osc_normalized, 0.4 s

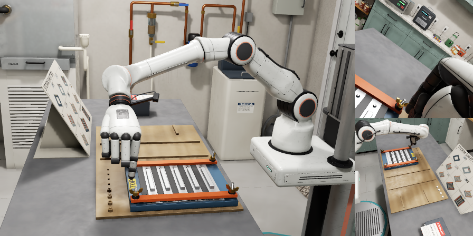R 711 329 105, -1 23 -97, 0 97 23, 0, tips 30 63 114, 24 68 177, 9 62 106, -14 57 94, -31 55 85. Base. Camera 795 1361 645, -19 -92 -34, -98 18 5

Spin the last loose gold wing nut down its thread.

[0.025, 0.157, -0.010, 0.000, 0.000, 0.000, 1.00, 0.000, 0.000, 0.000, 0.000, 0.000, 0.000, 0.000, 0.000, 0.000, 0.000, 0.000, 0.000, 0.000, 0.000, 0.000, 0.000, 0.000, 0.000]
